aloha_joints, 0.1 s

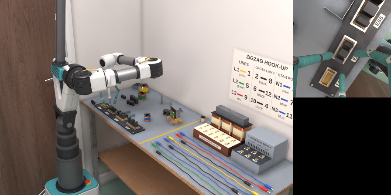R joints 102 18 -95 121 -90 85 101, 334 43 862, 4 1 -100, -100 -3 -4, 55, tips 0 -29 200, 32 18 199, -32 18 199. Torso joints 270. Base. Camera -623 -1761 1837, 51 75 -42, 82 -57 0
[1.772, 0.323, -1.660, 2.112, -1.570, 1.481, 1.762, 0.32, 0.000, -0.029, 0.200, 0.032, 0.018, 0.199, -0.032, 0.018, 0.199, 0.270, 0.000, 0.000, 0.000]

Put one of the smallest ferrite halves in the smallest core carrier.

[1.779, 0.167, -1.639, 2.009, -1.535, 1.490, 1.830, 0.35, 0.000, -0.034, 0.200, 0.033, 0.019, 0.199, -0.033, 0.019, 0.199, 0.269, 0.000, 0.000, 0.000]
